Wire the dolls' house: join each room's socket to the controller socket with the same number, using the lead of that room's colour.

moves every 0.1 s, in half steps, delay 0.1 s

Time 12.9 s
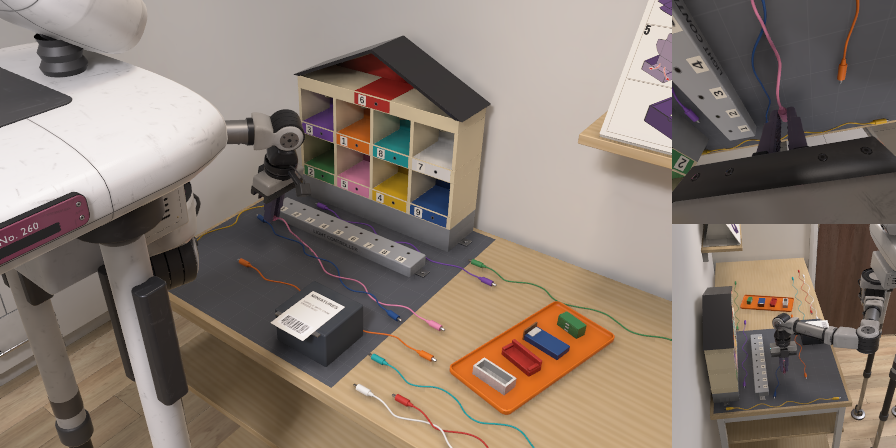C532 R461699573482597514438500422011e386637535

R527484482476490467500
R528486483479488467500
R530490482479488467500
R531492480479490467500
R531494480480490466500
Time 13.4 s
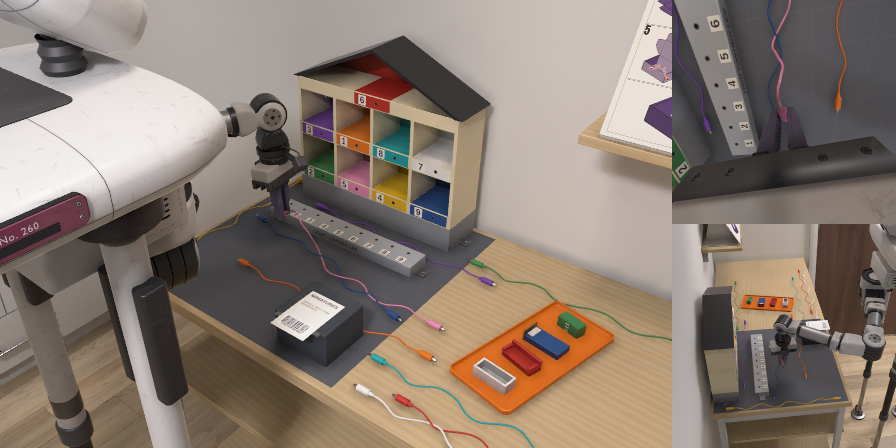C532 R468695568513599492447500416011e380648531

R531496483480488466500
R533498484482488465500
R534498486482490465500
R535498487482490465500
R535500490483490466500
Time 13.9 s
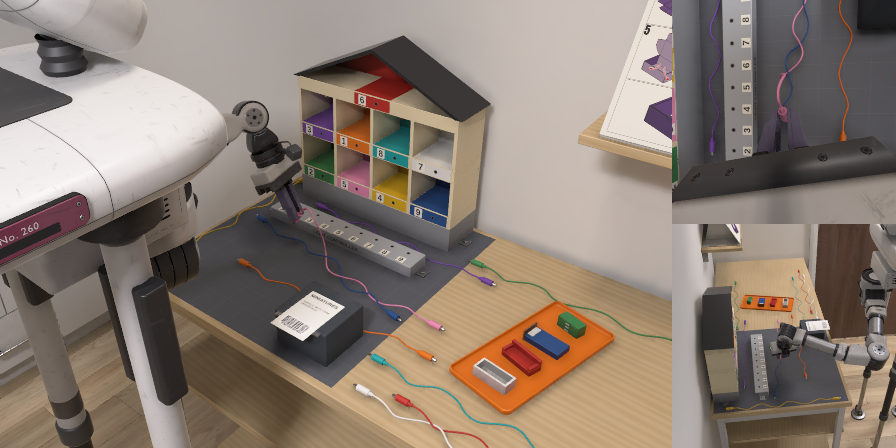C532 R476694564540589479454500411011e377659528

R535502496484488465500
R535504501486488463500
R535508507486490463500
R533512513487490465500
R531516523490492476500
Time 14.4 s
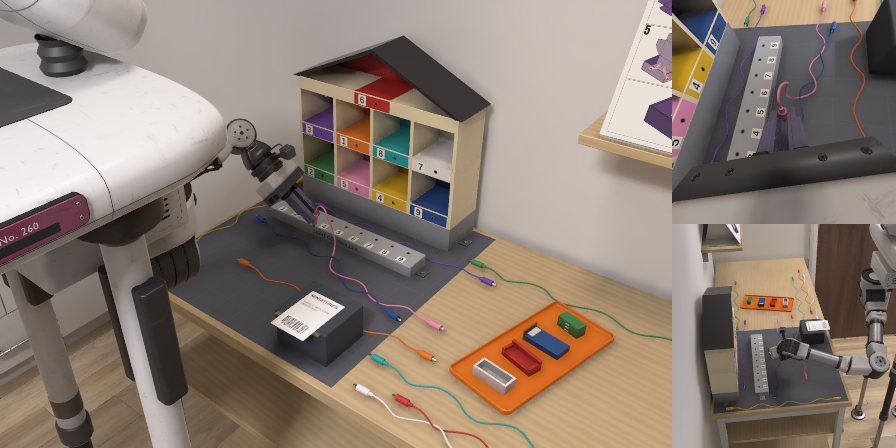C532 R486695563570565472463500407011e378679521

R530518527
R520512520500500497500
hold
hold
hold
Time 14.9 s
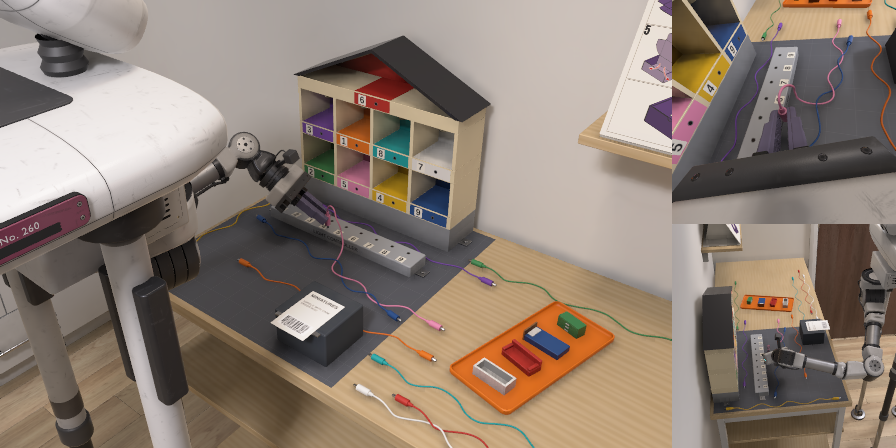C532 R491698568576558472465500406011e382682522

R523500523
R544500541
R549506544
R540514537500498500500
R524518524
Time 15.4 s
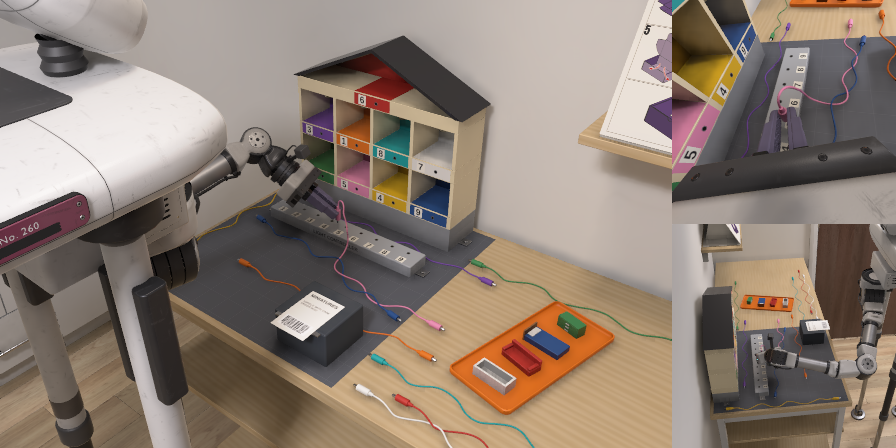C532 R499698575576558471465499406011e391680529

R513520513
R504518504
R500514500
R499512499
R500512500
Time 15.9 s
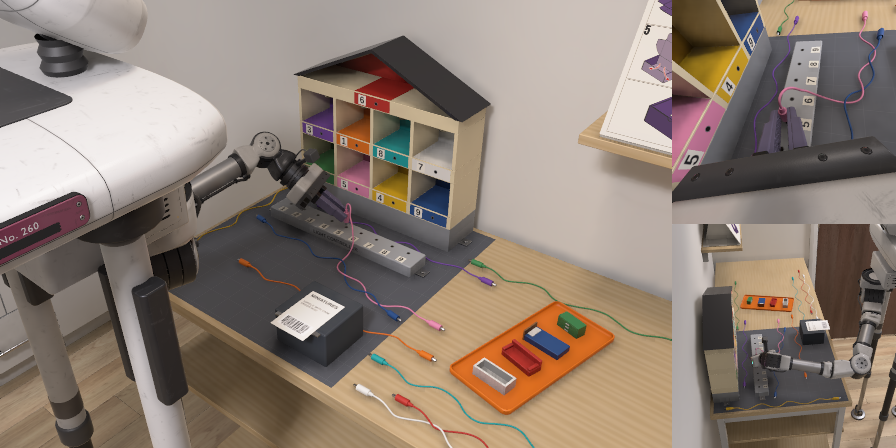C532 R501702577576558472466500406011e393681529

R500512500
R500512500
R500512500
hold
hold
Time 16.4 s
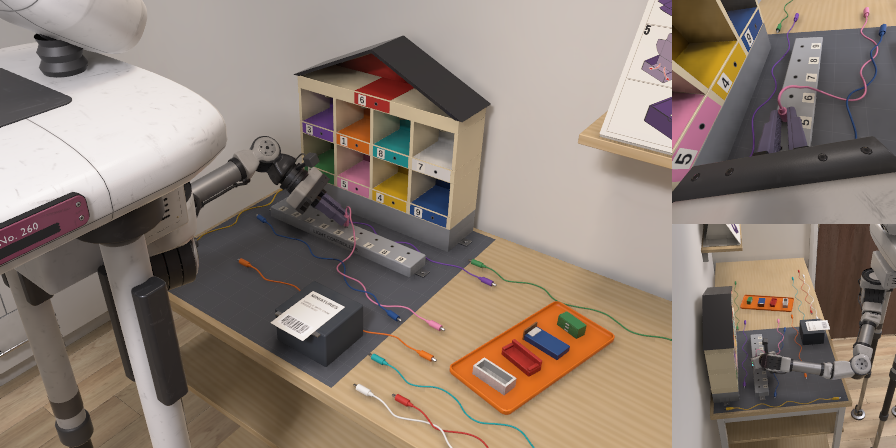C532 R501704577577557472466500406011e394682529

hold
R500514500
R500520500
R500524500
R500526500
R500522500
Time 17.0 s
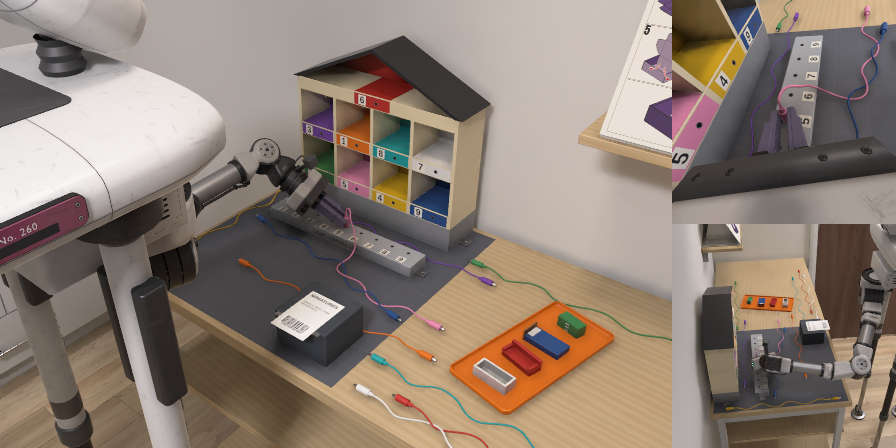C532 R501706577577557472466500406011e394683528

hold
hold
R500510500
R500500500
R500498500
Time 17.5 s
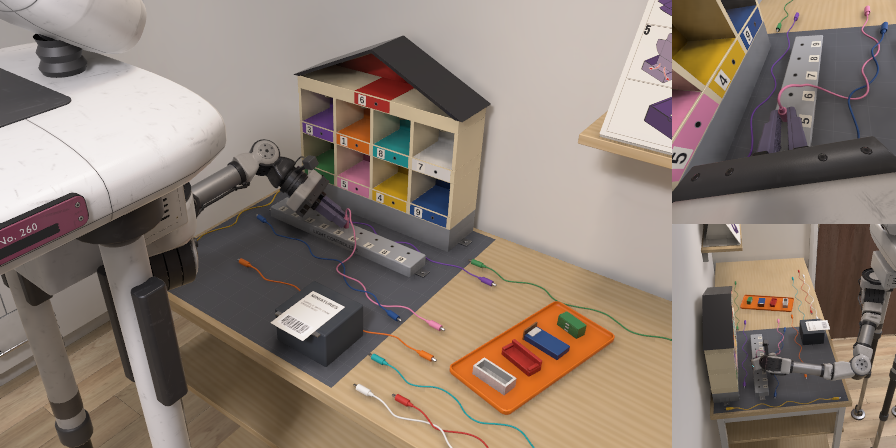C532 R501706577577557472466500406011e394683528

R500496500
hold
hold
R499496499500500500515
hold
hold
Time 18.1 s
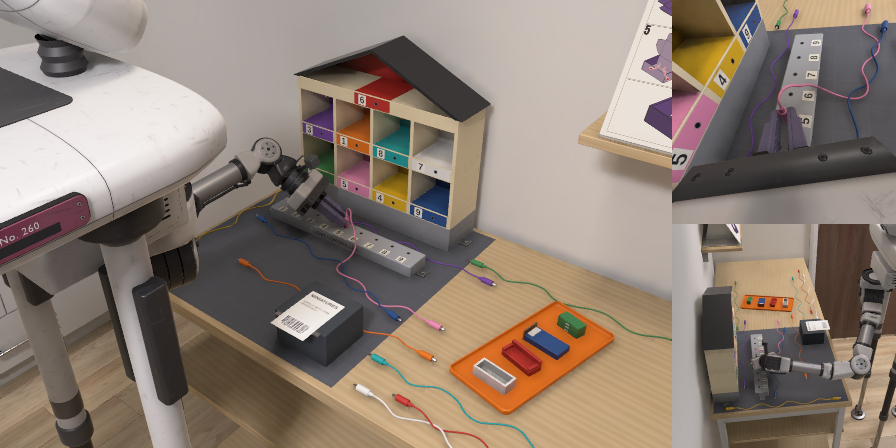C532 R501706577576559472466499406011e394682529

hold
R500502500
hold
R490490501
R472466506500498500500
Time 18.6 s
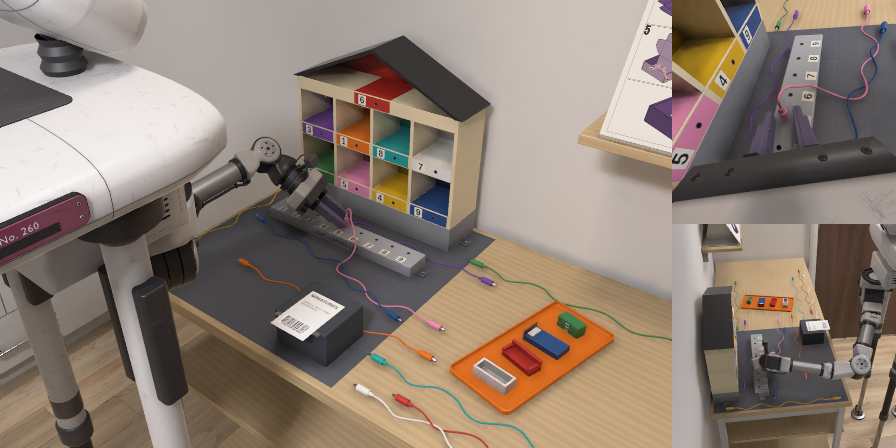C532 R501705577576558472466499406026e393682529

R459454504501490504500
R460456497503476511500
R469464486503468514500
R470468479503464517500
R473472473503462517500
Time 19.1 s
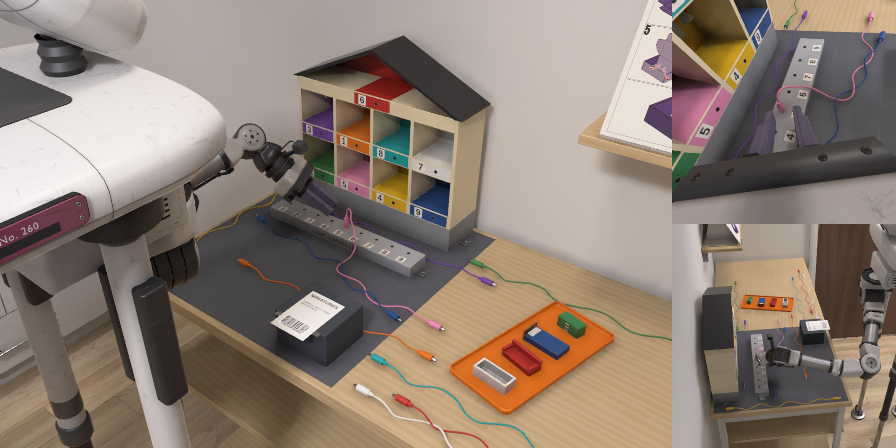C532 R493696576576564484480499402026e383677526

R477472469500462517500
R484476462500464517500
R492484458497464517500e470456490
R500490455497464517500e482458499
R506494455494462517500e496456510
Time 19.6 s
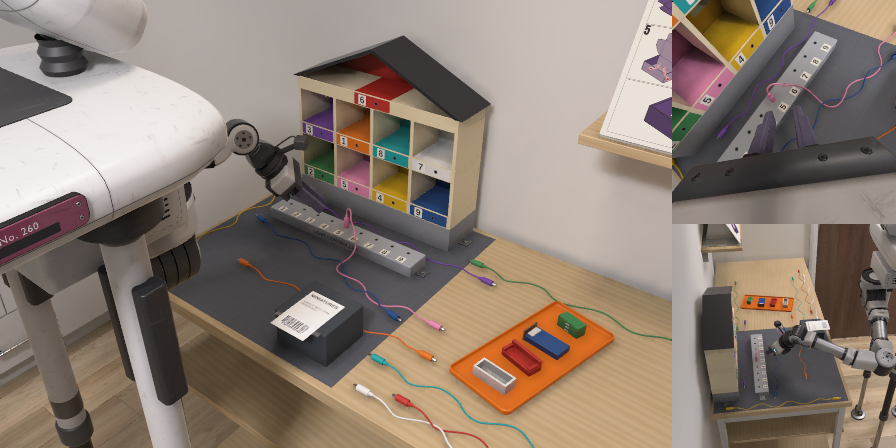C532 R488690566565576510516500401026e370663521

R511498455494462517500
R517502455493462516500
R520504458493462516500
R523506458490462516500
R524506459490464516500
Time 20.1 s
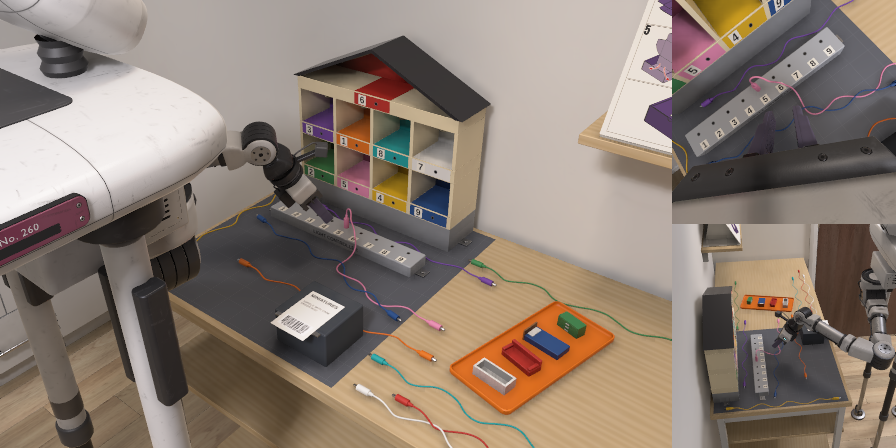C532 R491690555546585526548500412026e377652528

R524508459489464514500
R524510459487462513500
R525510460487462513500
R525510460487462513500
R525510460486462511500
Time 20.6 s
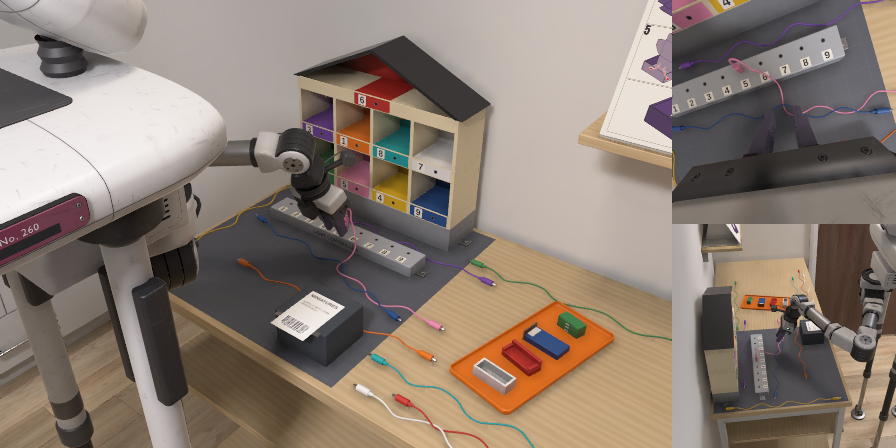C532 R497692545528591529572500431026e390647537

R525510460484462510500
R527510459484464510500
R527510459484464507500
R527510459484464507500
R525510460483462506500
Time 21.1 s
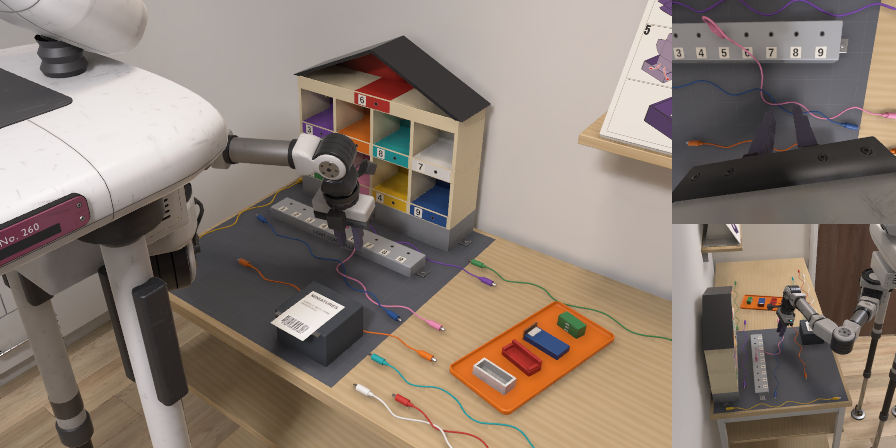C532 R504694533510597522592499461026e413645544

R525510460483462506500
R524510459483464503500
R525510460483464503500
R525510460482462501500
R525510460483462500500
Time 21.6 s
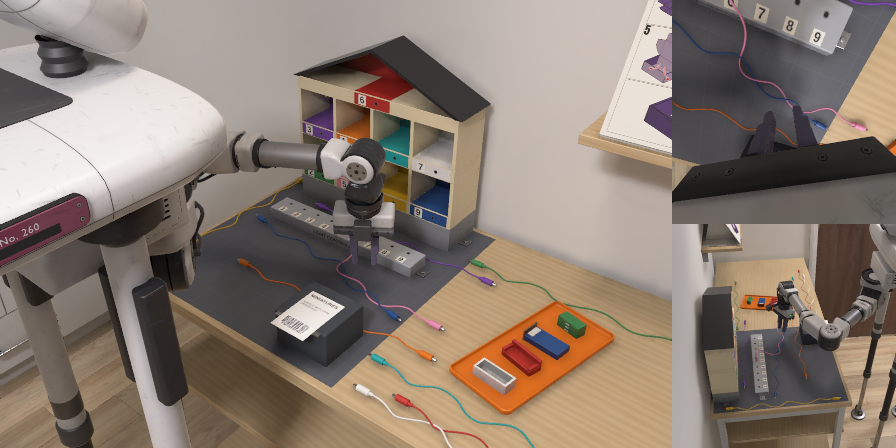C532 R510697524501599510600500491026e423648546

R525510460483464497500
R525508460483464497500
R525508460483464497500
R525510460483462494500e516534496
R525510460483462494500e510534496
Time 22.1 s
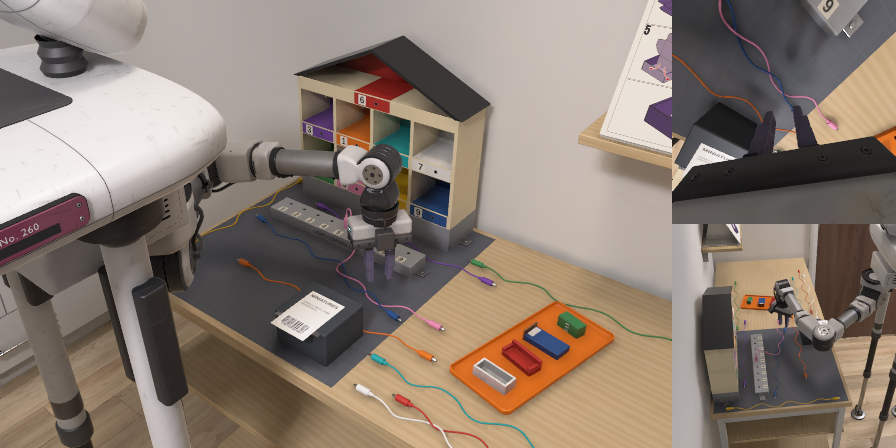C532 R517699513502600494596500527026e431655545

R525510460484464493500e508534494
R525508460486464491500
R525510460484464490500
R520508469487472493500
R510504484494486497500
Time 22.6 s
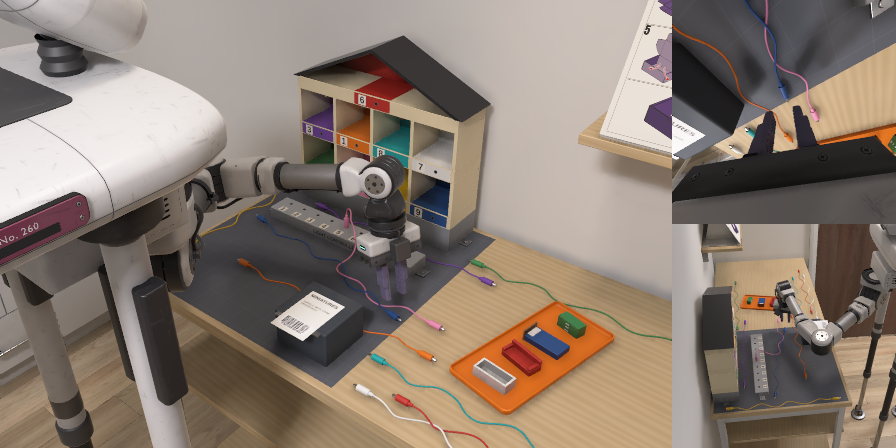C532 R523702503512598483584499555026e432662544

R504500496499496499500
hold
hold
R494514508489498492500
R490528516476498482500
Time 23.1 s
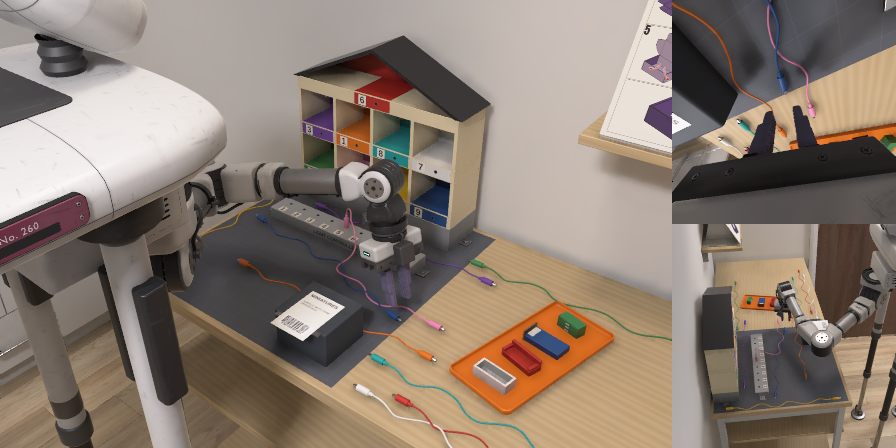C532 R524702501515597481580500560026e433663544

R490536518470498476500
R493534516473498476500
R494536511476498479500
R496534507479498482500
R499530504486498489500
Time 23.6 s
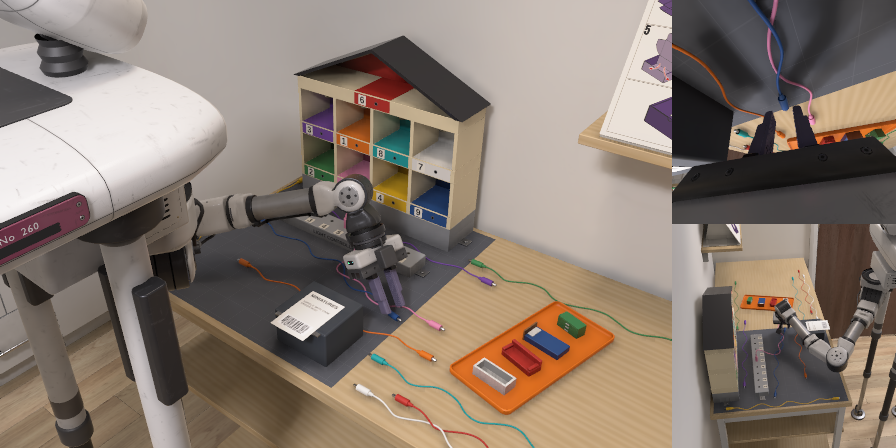C532 R522712505534584458579499562026e414683535

R499524501
hold
R499504501
R499504501501500501475
hold
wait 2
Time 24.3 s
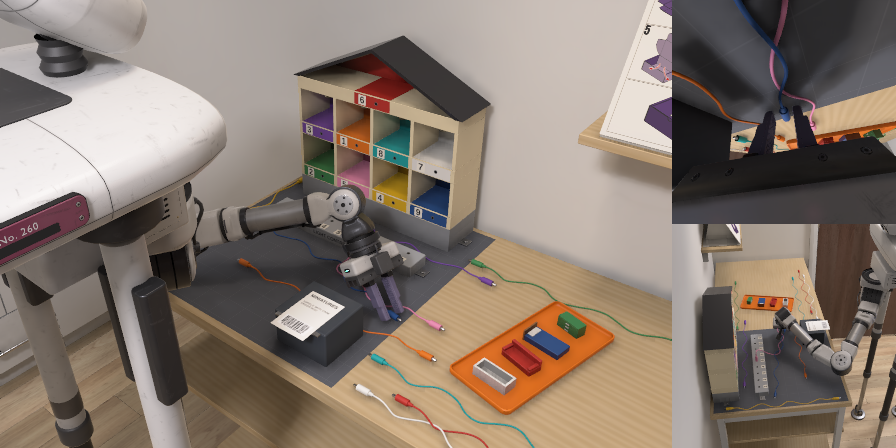C532 R522715506536582456578499562026e412686533

hold
hold
hold
hold
R501480501
R501458501501502501500
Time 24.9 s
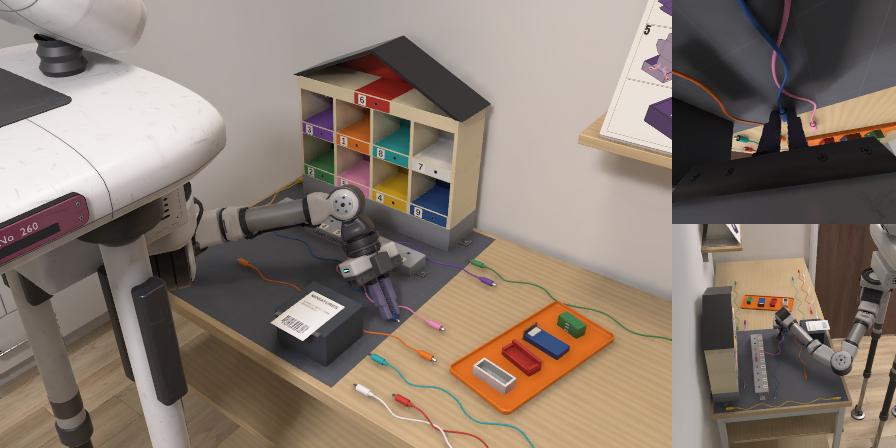C532 R522714506536582456578500562011e412685534

R499448501511508508500e527458527
R496454504521512516500
R496460510528516520500
R497464514530518521500
R497466520530518521500
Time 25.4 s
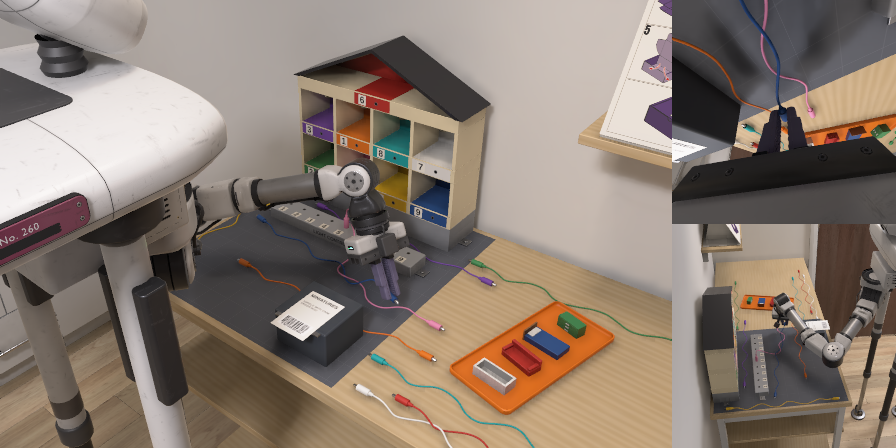C532 R521702507520593469585499553011e422669542

R496468524530518518500
R494470525531518517500
R494474528531516517500
R494478531534516517500
R494480534533518516500e533424504
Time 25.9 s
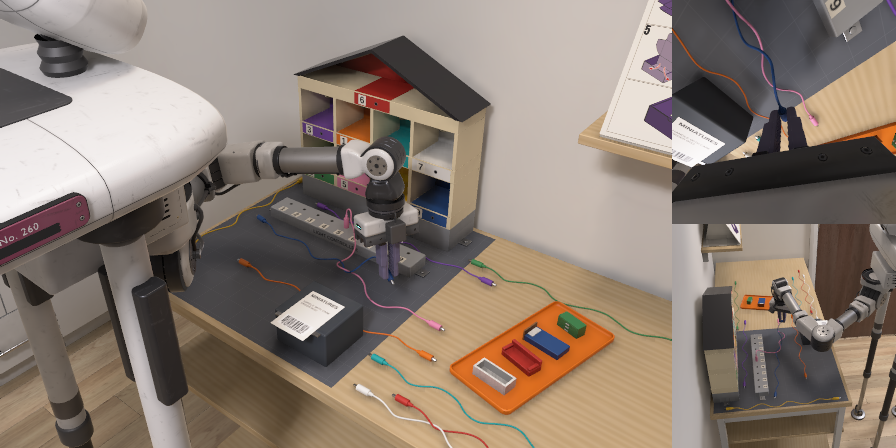C532 R520695514502600495592500540011e433651546

R493482535534518514500e524414501
R494482537534518511500e523426497
R494484537534518511500e520430494
R494490537534516511500e518420490
R496490538535516510500e517428489
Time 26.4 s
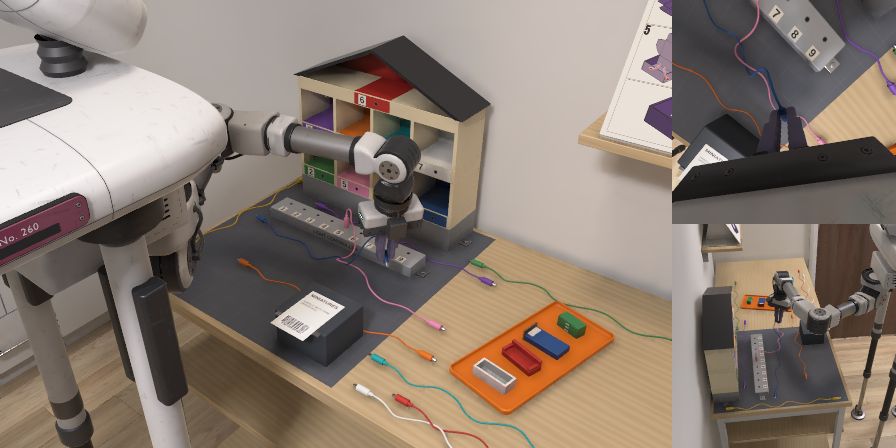C532 R518691524493596526597500524011e439631545

R499490538535518507500e517448489
R500494540535518507500
R501498541535518507500
R503502540535518504500
R506504537537518503500
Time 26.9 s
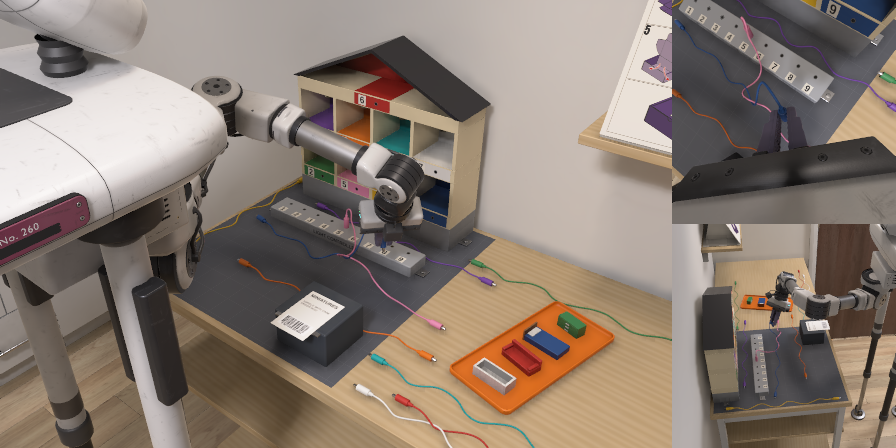C532 R519690534495583556600501509011e443621542

R510508535535516501500
R511514534535516501500
R514520531537518500500
R516522527534518500500
R518528527523512500500
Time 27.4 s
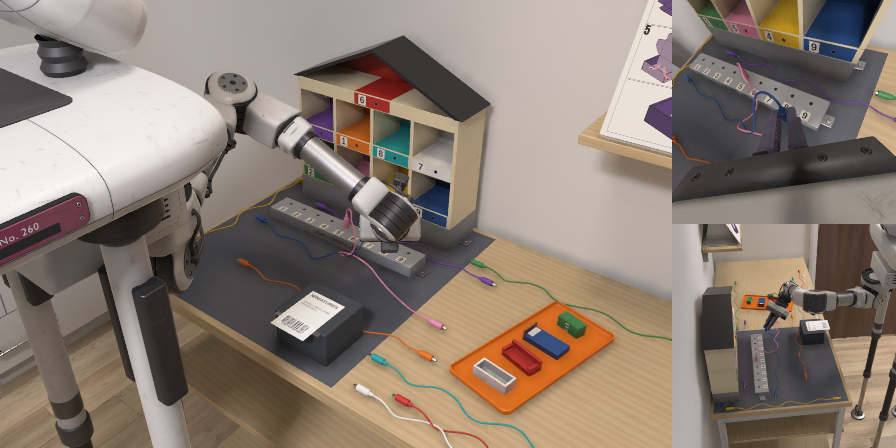C532 R522693542504563577600500495011e449619541

R520532525510506499500
R514522517
R506508506500500500500
hold
hold
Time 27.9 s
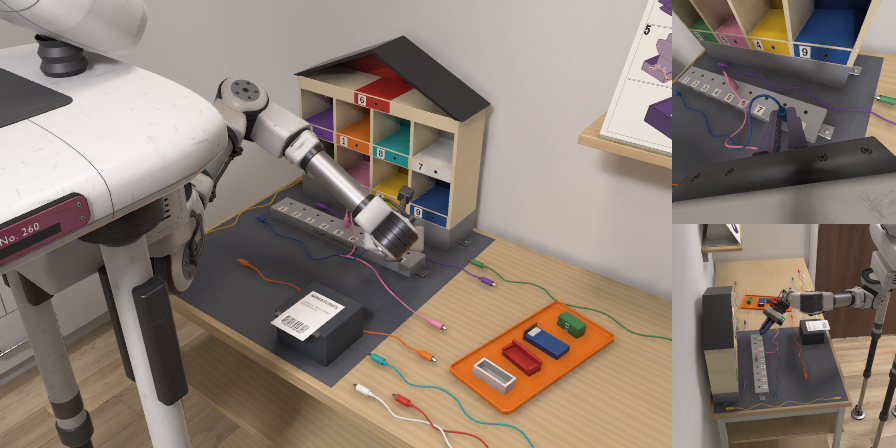C532 R525698546507557582600501491011e453622540

R520500511
R540502520
R544508518
R533516513
R517520509
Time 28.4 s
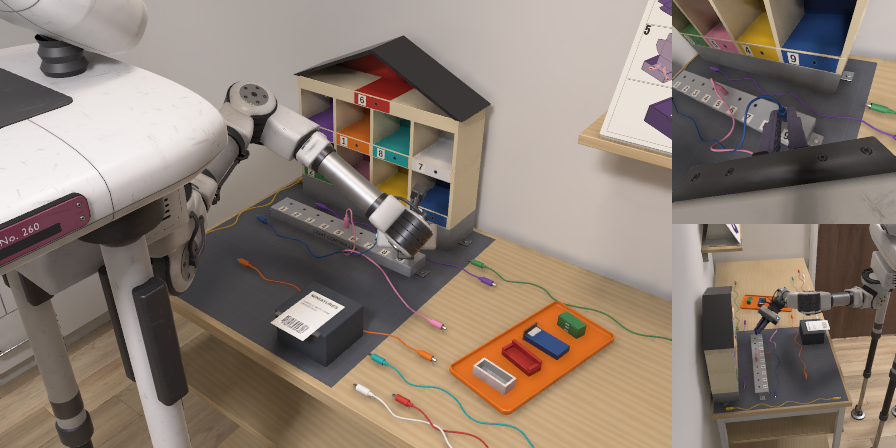C532 R533699550507557582600501491011e458624539

R506520503
R501514501
R500510500
R500510500
R501512499
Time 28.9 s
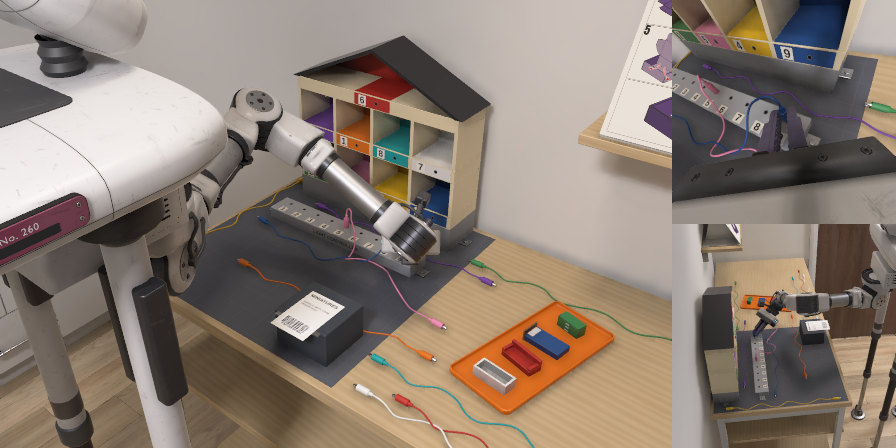C532 R533703550507557582600501491011e459627540

R501514499
R499514499
hold
R499510499497500500500
hold
